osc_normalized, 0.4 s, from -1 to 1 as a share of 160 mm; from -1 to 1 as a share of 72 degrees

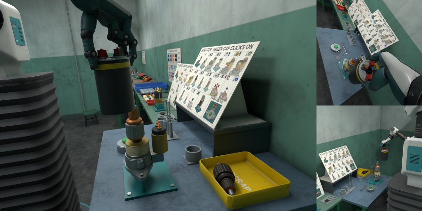R 447 -541 354, 0 -1 -100, 79 61 0, 69, tips 15 8 125, 25 92 125, 6 92 125, -10 42 56, -22 42 51. Base. Camera 461 -973 361, 18 95 -25, 98 -20 -7

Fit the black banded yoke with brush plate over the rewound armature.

[0.190, 0.415, 0.050, -0.001, 0.003, 0.015, -0.13, 0.000, 0.000, 0.000, 0.000, 0.000, 0.000, 0.000, 0.000, 0.000, 0.003, 0.007, -0.005, 0.000, 0.000, 0.000, 0.000, 0.000, 0.000]
